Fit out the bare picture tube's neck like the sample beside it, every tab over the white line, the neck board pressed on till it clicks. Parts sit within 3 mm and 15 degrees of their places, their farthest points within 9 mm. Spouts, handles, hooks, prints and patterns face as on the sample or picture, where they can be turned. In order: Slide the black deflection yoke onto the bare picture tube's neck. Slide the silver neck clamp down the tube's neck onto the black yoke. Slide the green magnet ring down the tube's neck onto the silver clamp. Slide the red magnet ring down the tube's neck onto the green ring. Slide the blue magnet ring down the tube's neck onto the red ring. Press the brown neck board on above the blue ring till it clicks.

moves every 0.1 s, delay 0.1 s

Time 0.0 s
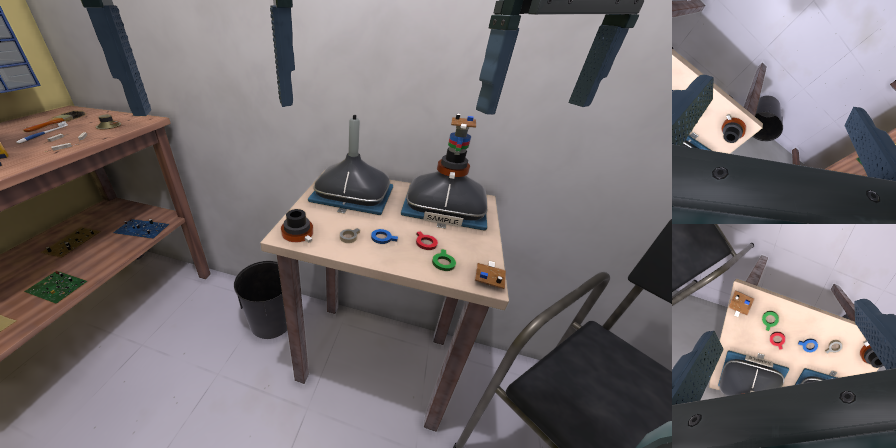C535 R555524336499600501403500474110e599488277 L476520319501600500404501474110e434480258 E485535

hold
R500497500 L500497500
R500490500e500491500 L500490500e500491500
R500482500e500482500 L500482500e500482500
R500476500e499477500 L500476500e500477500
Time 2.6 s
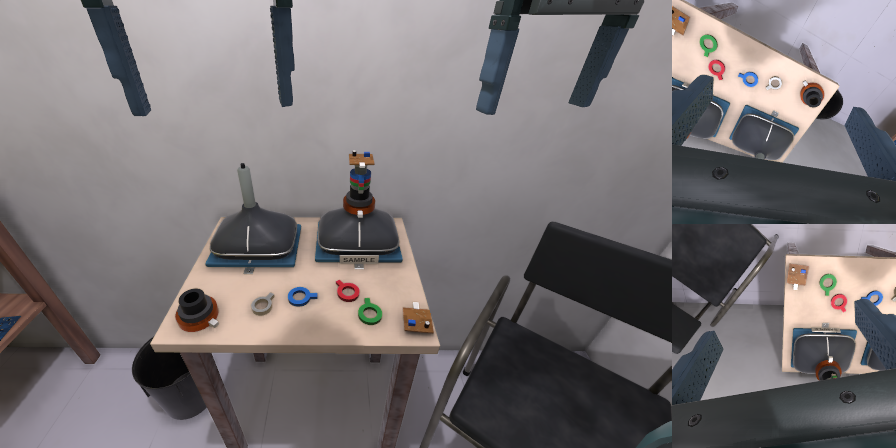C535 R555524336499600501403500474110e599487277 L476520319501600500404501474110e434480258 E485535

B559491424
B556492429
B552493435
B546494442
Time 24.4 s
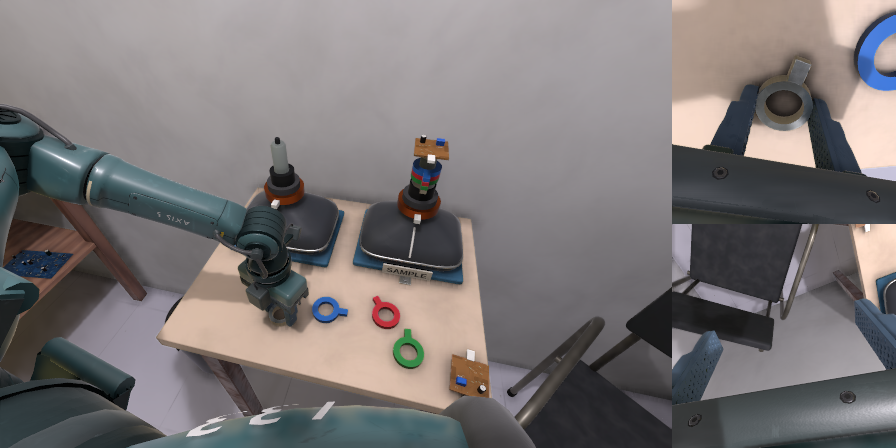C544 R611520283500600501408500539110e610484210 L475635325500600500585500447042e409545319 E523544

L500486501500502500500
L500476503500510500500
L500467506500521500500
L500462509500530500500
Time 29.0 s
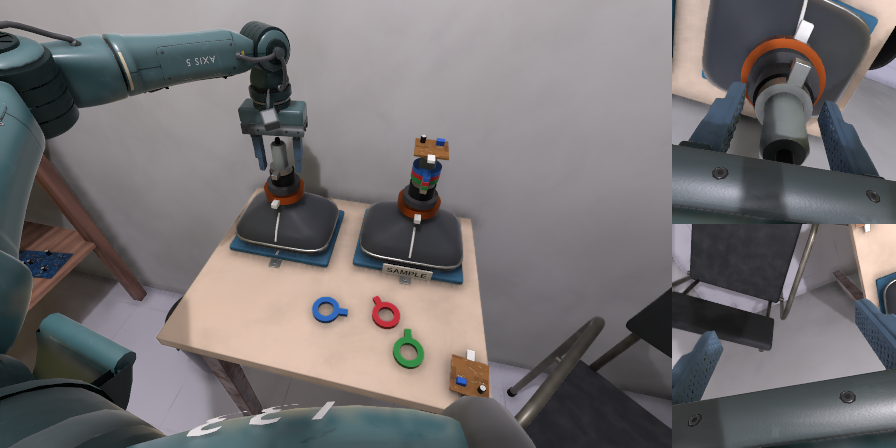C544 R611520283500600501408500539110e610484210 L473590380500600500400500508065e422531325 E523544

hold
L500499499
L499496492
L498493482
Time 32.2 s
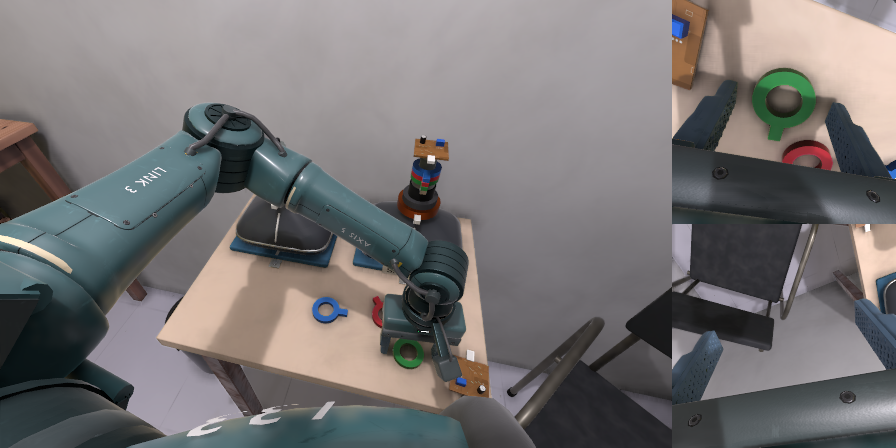C544 R611520283500600501408500539110e610484210 L533634307500600500401500511074e468550330 E523544

L500503500500500500500
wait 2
L500500500500500500460
L500500500500500500460
L500500500500500500460
hold
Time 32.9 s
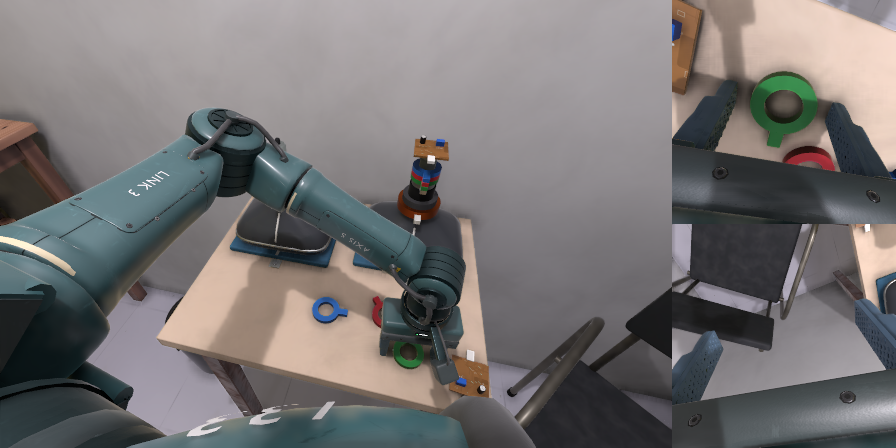C544 R611520283500600501408500539110e610484210 L533635307500600500401500511074e468551329 E523544

hold
L500500500500500500460
L500500500500500500460
L500500500500500500460
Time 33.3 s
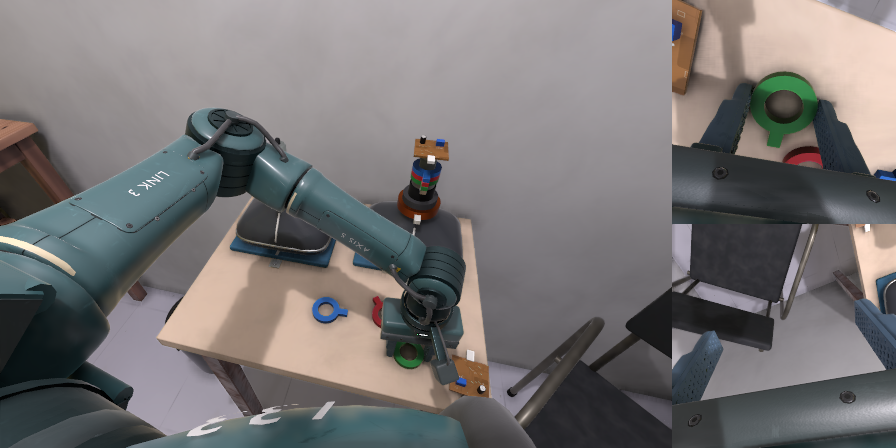C544 R611520283500600501408500539110e610484210 L533635307500600500401500511051e468551329 E523544

L500498500500500500490
L500490501500498500490
L498480503500494500490
L495468507500484500500
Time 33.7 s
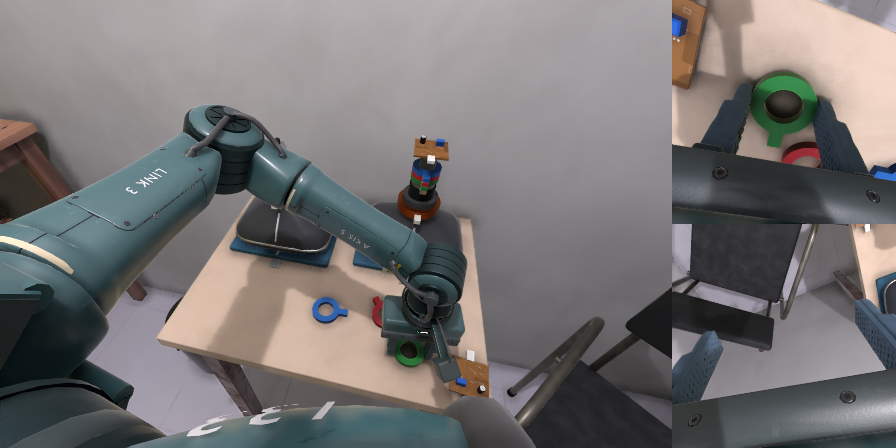C544 R611521283500600501408500539110e610484210 L533633307500600500400500509051e468550330 E523544

L491460511500473500500
L487456517500466500500
L483457521500464500500
L480459524500464500500
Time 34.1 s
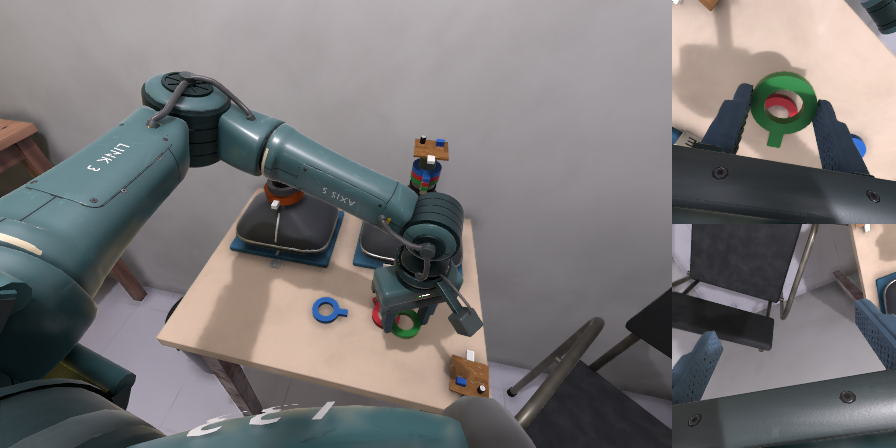C544 R611521283500600501408500539110e610484210 L528616313500600500405500469051e460542331 E523544

L479462527500464501500
L478464529500464501500e470478498
L477465530500464500500e471479496
L476467531500464500500
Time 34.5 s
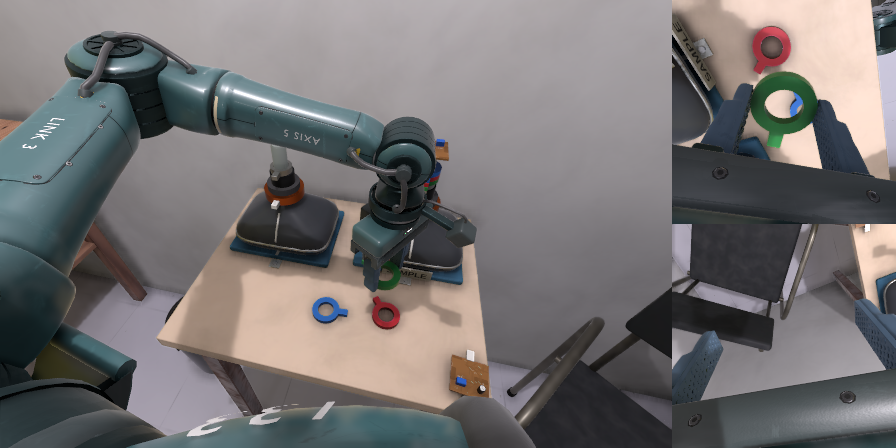C544 R611521283500600501408500539110e610484210 L519599324500600500434500425051e447533331 E523544

L475469532500464500500
L474470533500464501500
L473471533500464501500
L473473534500464501500
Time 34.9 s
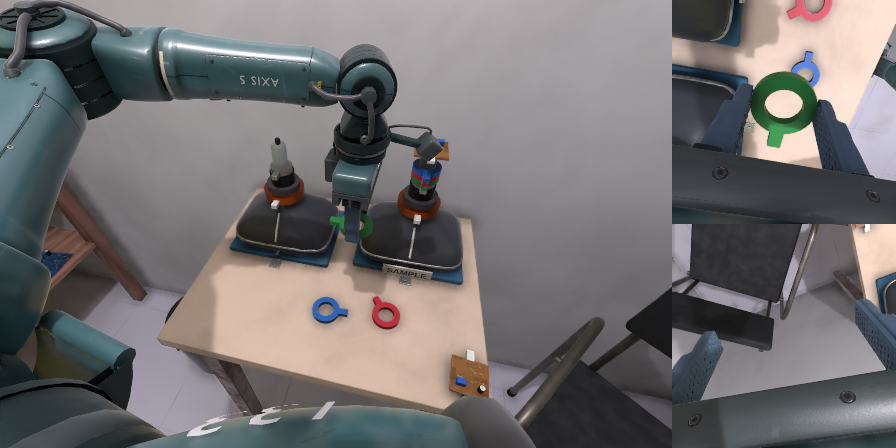C544 R611520283500600501408500539110e610484210 L508586338500600500482500402051e435527329 E523544

L473474535501464500500
L472476536501464500500e483489492
L471477536501464500500
L471479537500464501500
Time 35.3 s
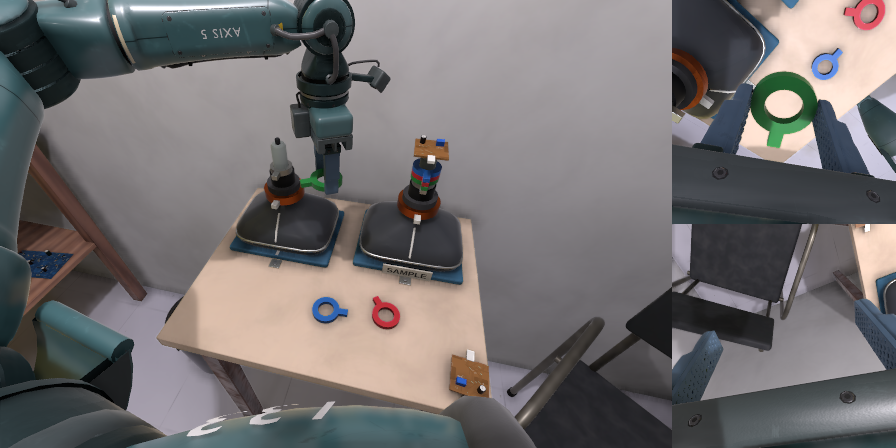C544 R611520283500600501408500539110e610484210 L496575352501600500535500406051e427523325 E523544

L470482538500464501500
L470486539500464501500
L469491539501464500500
L471500536501466500500
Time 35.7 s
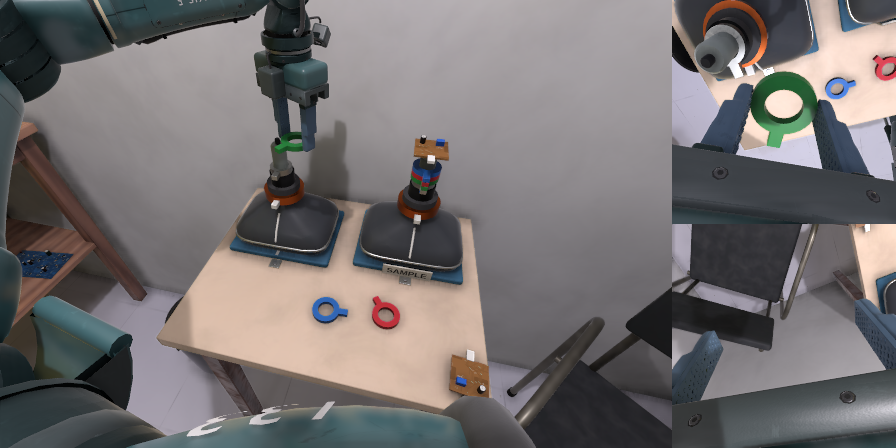C544 R611520283500600501408500539110e610484210 L483567369500600499578499438051e424521324 E523544

L474510532501469501500
L484516521501476501500
L493516509501484500500
L498510502
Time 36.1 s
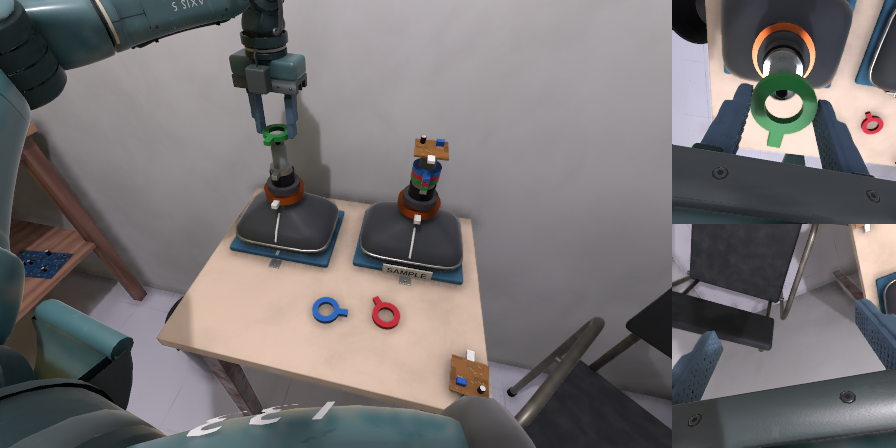C544 R611520283500600501408500539110e610484209 L474572380500600500597500474051e424523324 E523544

L500503500500498500500
hold
hold
L500503500
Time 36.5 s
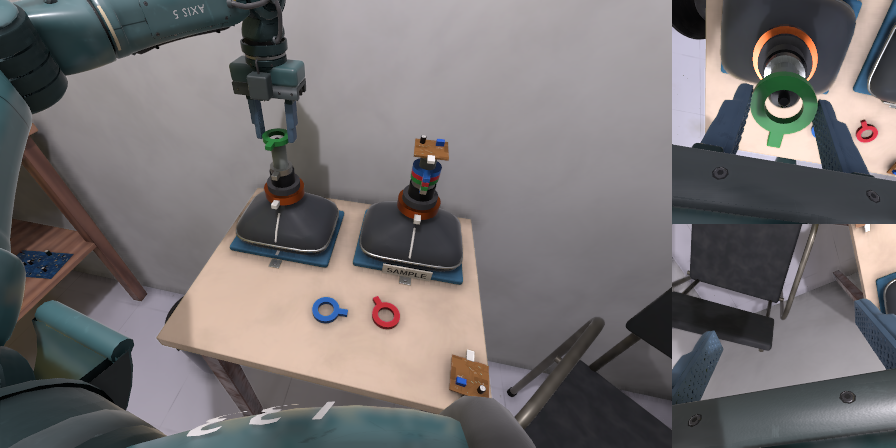C544 R611520283500600501408500539110e610484210 L473573380500600500598500478051e423524324 E523544

L500506500
L500508501
L500509500
L500513500e499502500
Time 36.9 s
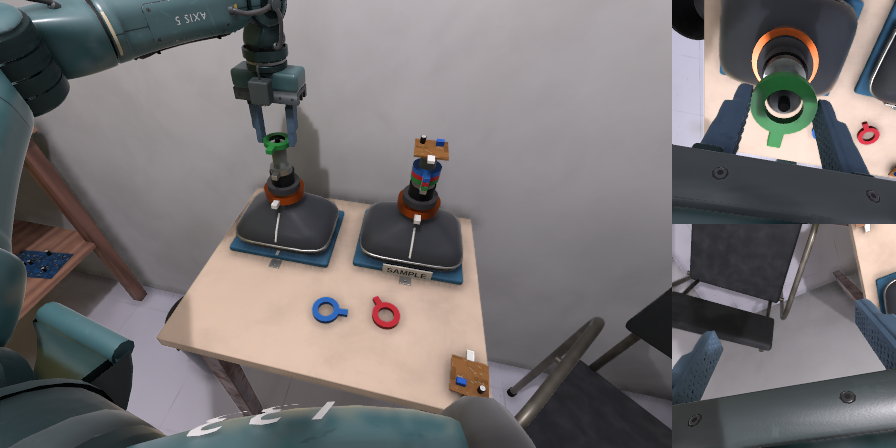C544 R611520283500600501408500539110e610484210 L473576380500600500598500478051e423525325 E523544

L500517500e499503500
L501520500
L500521500
L500517500
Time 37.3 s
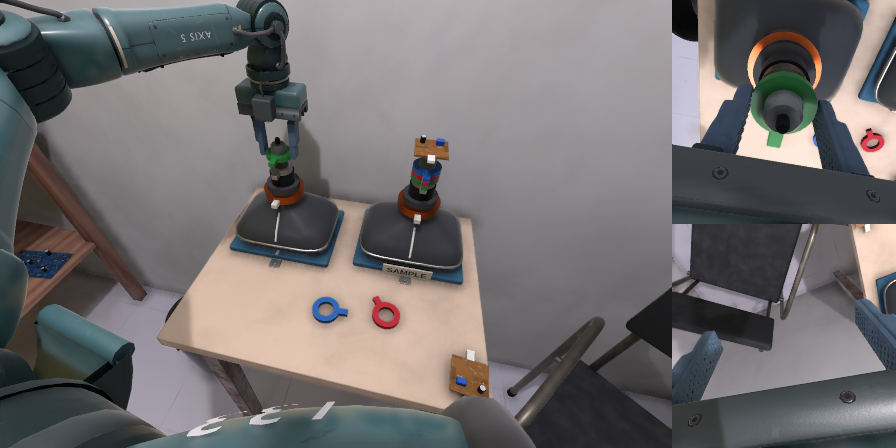C544 R611520283500600501408500539110e610484210 L474583380500600500598500478051e423526325 E523544

L500511500
L500505500
hold
hold
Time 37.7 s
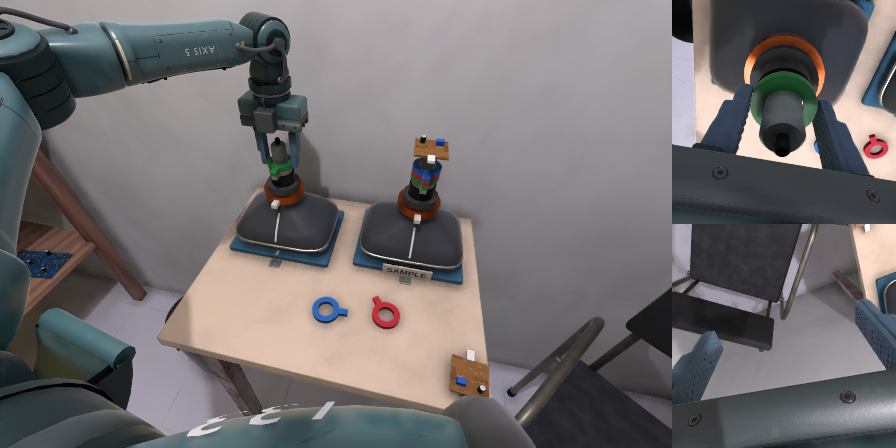C544 R611520283500600501408500539110e610484210 L474587380500600500598500478051e423528325 E523544

L500501499500500500523
hold
L500501500
hold
hold
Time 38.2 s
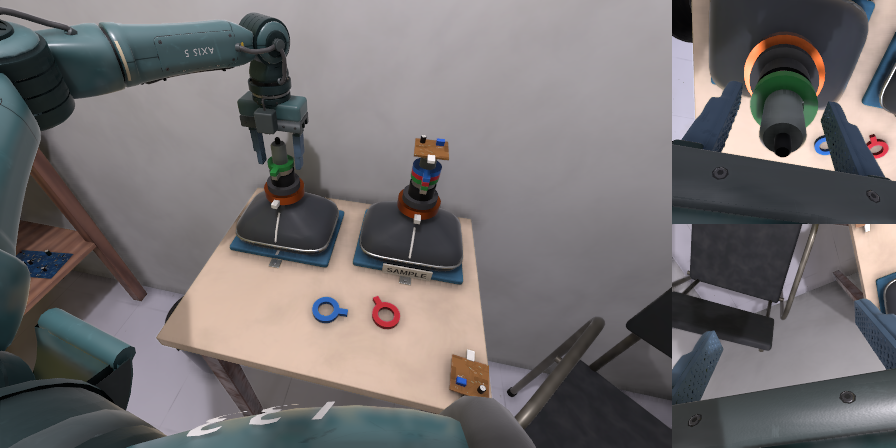C544 R611520283500600501408500539110e610484210 L474588380500600500598500478071e423529325 E523544

hold
L499498495
L497496486500502500500
L496493473500508500500
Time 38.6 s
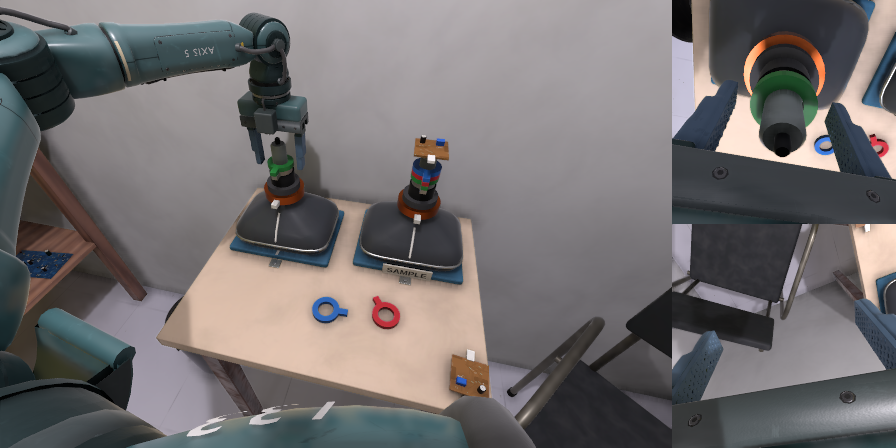C544 R611520283500600501408500539110e610484210 L474588380500600500598500478074e422528325 E523544

L496492461500518500500
L500495452500525500500
L507501448499528500500
L515508450499528500500e492500495
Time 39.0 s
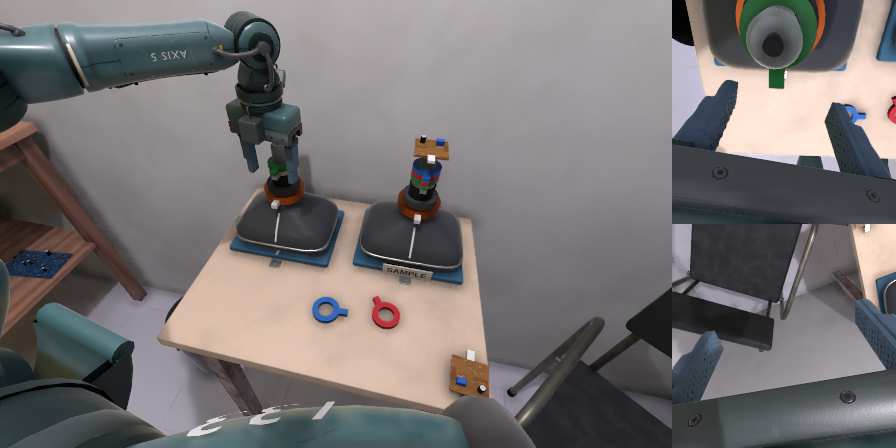C544 R611520283500600501408500539110e610484210 L473585364500600501590501457074e412528320 E523544

L523516456499529500500e501500501
L530523462499529500500
L535529469499529500500
L538531475499529500500
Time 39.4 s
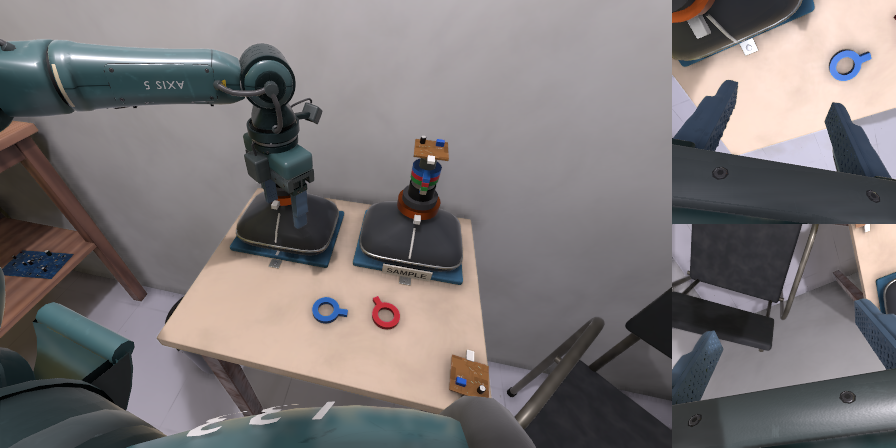C544 R611521283500600501408500539110e610484210 L482591345500600501564501423074e412529320 E523544

L539533480499529499500
L540533483500528499500
L540534485500528500500e543512515
L540534486500528500500e543511512
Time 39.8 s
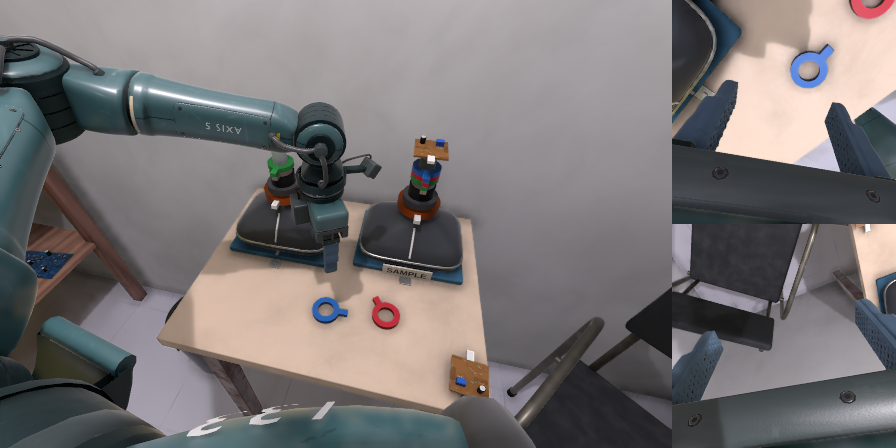C544 R611521283500600501408500539110e610484210 L498605336500600500527500404074e426534327 E523544

L540534486500528499500
L538533485500528499500
L536530484500527499500
L530525484500522500500
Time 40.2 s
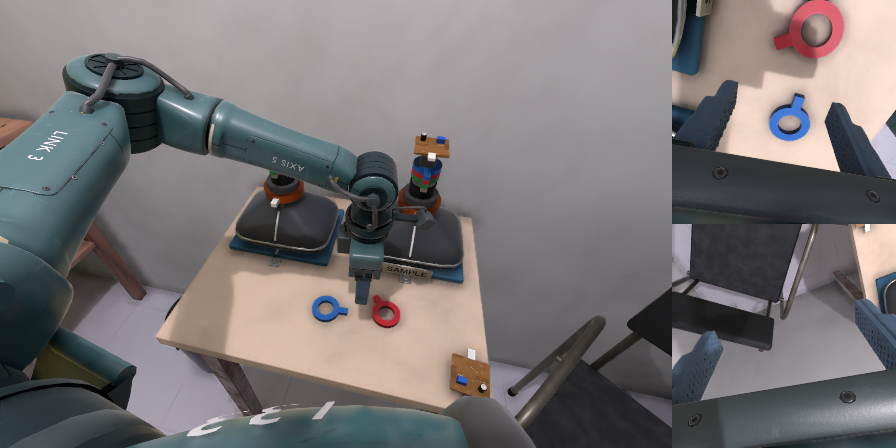C544 R611519283500600501408500539110e609483210 L513617331500600500490500400074e445539331 E523544

L521516487500515500500
L511509491500509499500
L504503496
hold
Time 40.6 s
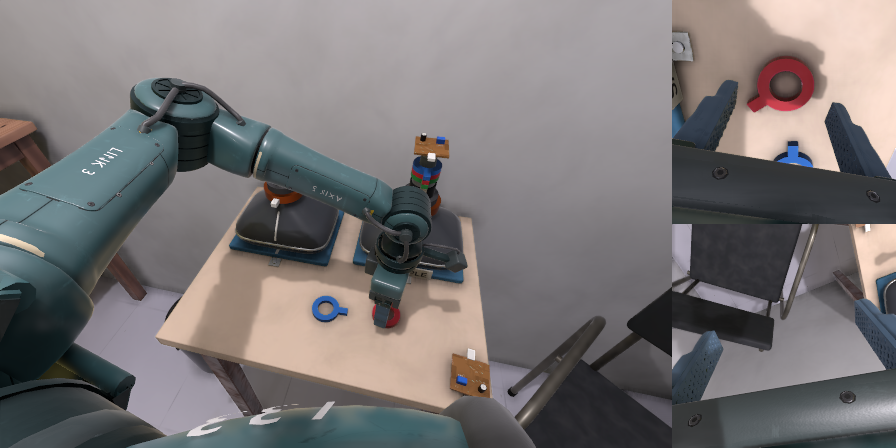C544 R611519283500600501408500539110e609483210 L525626325500600500461500408074e456544332 E523544

hold
hold
L500509501
L500517501
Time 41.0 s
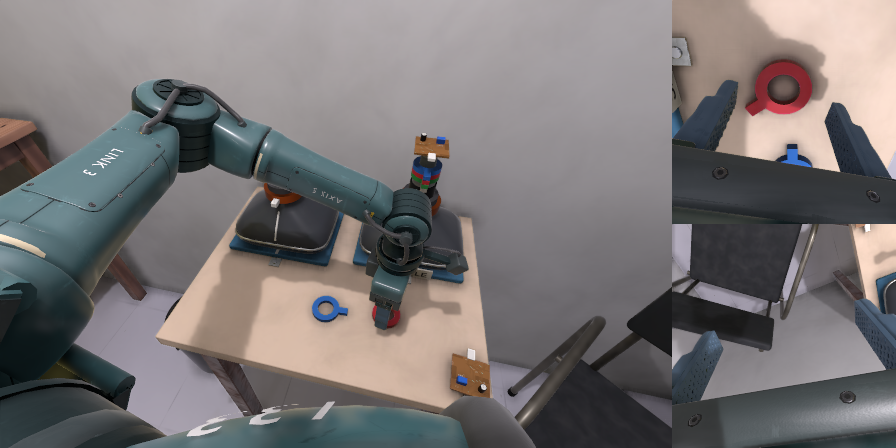C544 R611519283500600501408500539110e610483210 L525627325500600500461500408074e456544332 E523544

L500519500
L500515500
L500509499
hold
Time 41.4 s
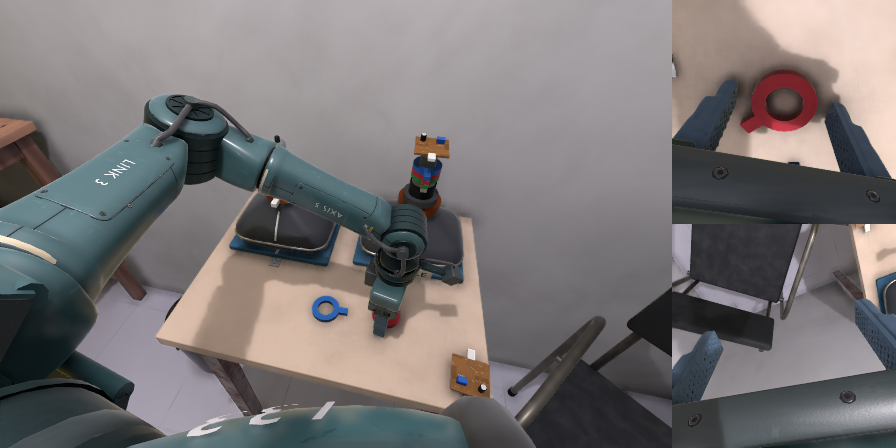C544 R611519283500600501408500539110e610483210 L525634325500600500461500408074e457548331 E523544

hold
hold
L500500500500500500460
L500500500500500500460
L500500500500500500460
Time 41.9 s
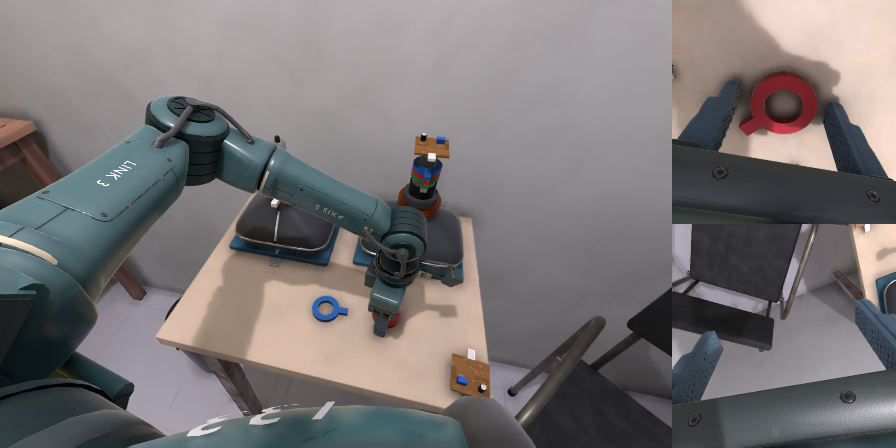C544 R611519283500600501408500539110e610483210 L525634325500600500461500408070e457549331 E523544

L500500500500500500460
L500500500500500500460
L500500500500500500490
L500494501500499500490
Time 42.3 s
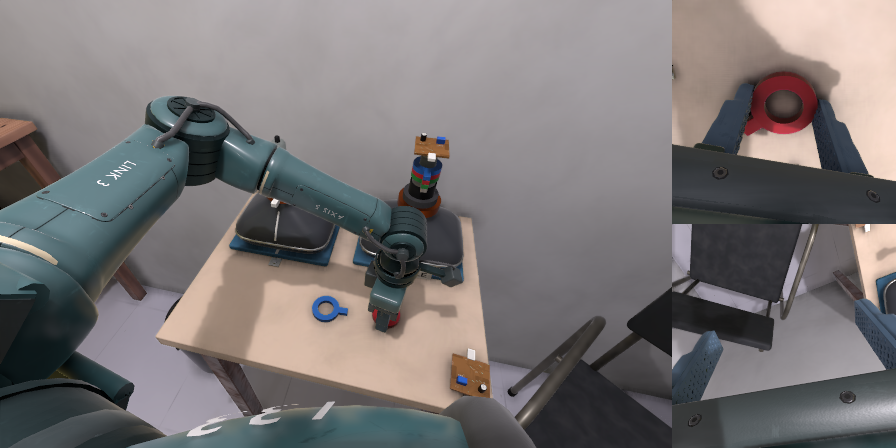C544 R611519283500600501408500539110e610483210 L525634325500600500461500408050e457549331 E523544

L499485501500497500490
L496472504500490500500
L493460508500478501500
L489453513500469501500
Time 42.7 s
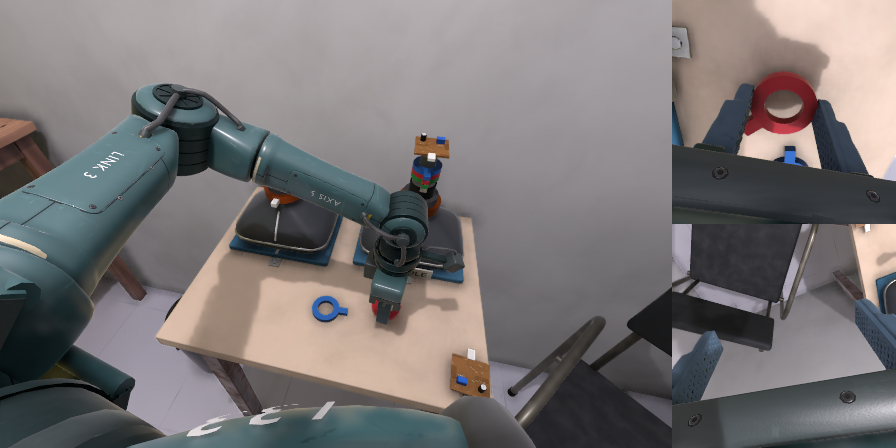C544 R611519283500600501408500539110e610483210 L524626326500600500471500404049e455545332 E523544

L485452517500465500500
L481453521500464500500e474475498
L478455524500464500500e474475496
L476458526500464501500e474476494
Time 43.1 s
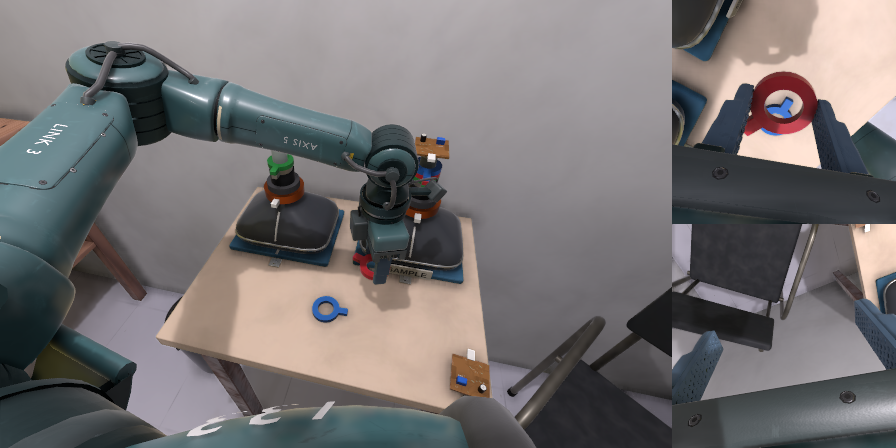C544 R611520283500600501408500538110e610484210 L517606333500600500522500402049e445536331 E523544

L475460527500464501500
L474461529500464500500
L473462531500465500500
L472465532500465500500
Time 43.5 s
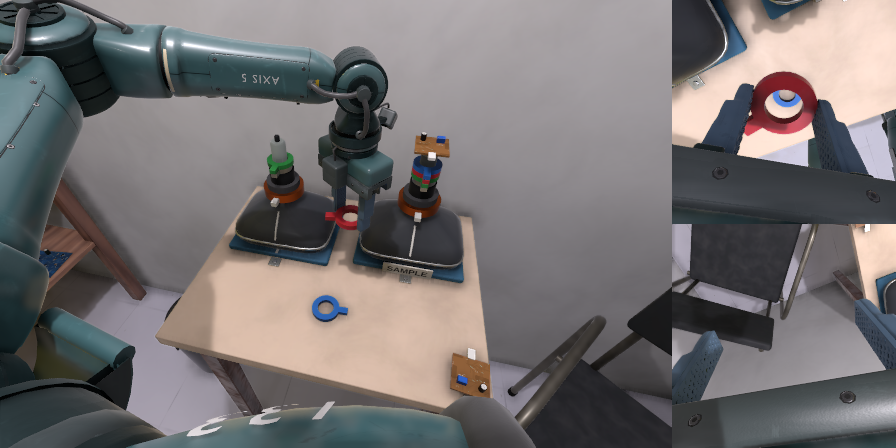C544 R611519283500600501408500539110e609483210 L506588345500600500569500427049e435526328 E523544

L471467533500464501500
L469469534500464501500
L468471535501464501500
L467475536501464500500
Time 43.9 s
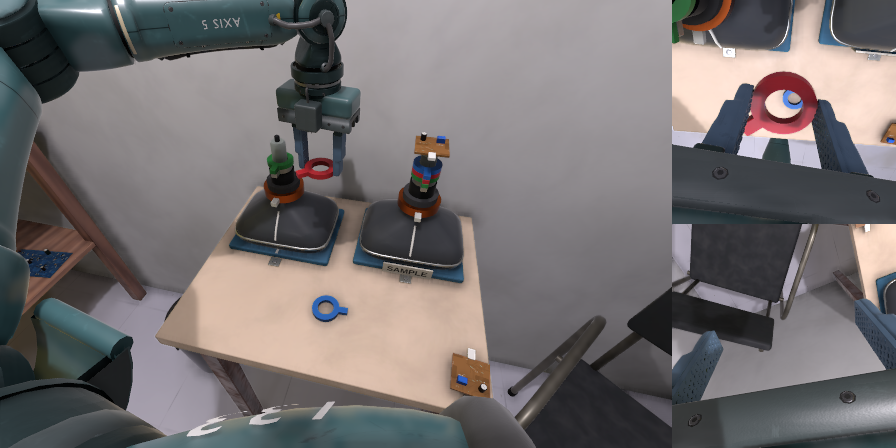C544 R611519283500600501408500539110e609483210 L493573359500600499596500472049e427521325 E523544

L466479537501465500500e494491496
L466488537500466501500
L469499535500467501500
L476511527500472500500
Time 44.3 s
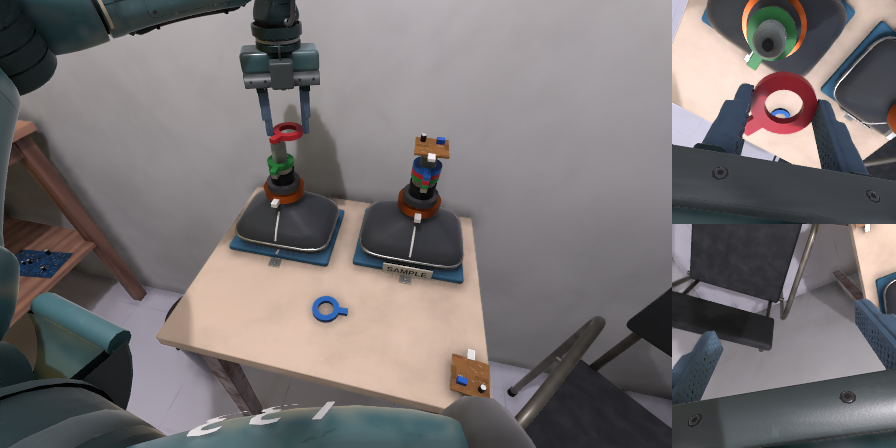C544 R611519283500600501408500538110e610483210 L479567374500600499597500524049e424519324 E523544

L487517515501480500500
L495514505501489501500
L499507501
L500502500500499500500
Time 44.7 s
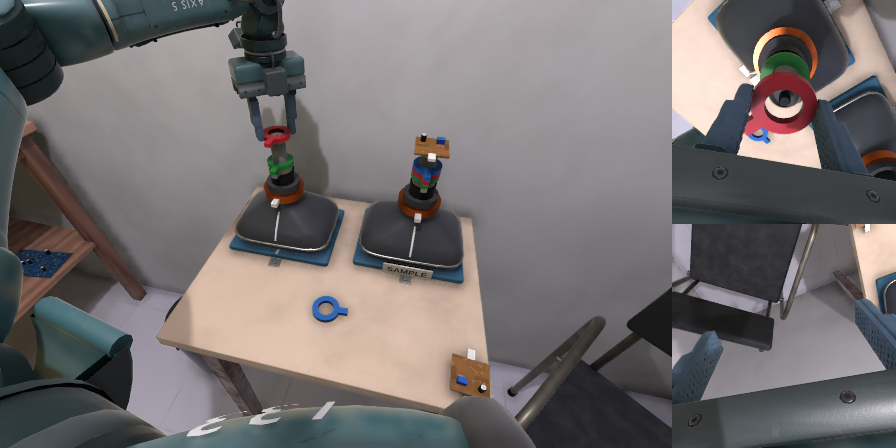C544 R611519283500600501408500539110e610483210 L473572380500600500588500548049e424522324 E523544

hold
hold
L501502500500499500500
L501506500500498500500
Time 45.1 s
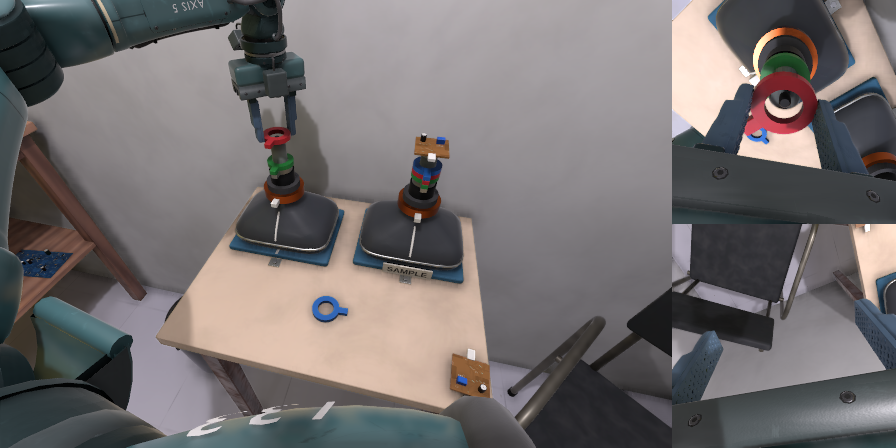C544 R611519283500600501408500539110e610483210 L473572380500600500587500549049e424522324 E523544

L501509500
L500512500
L500517500
L500522499
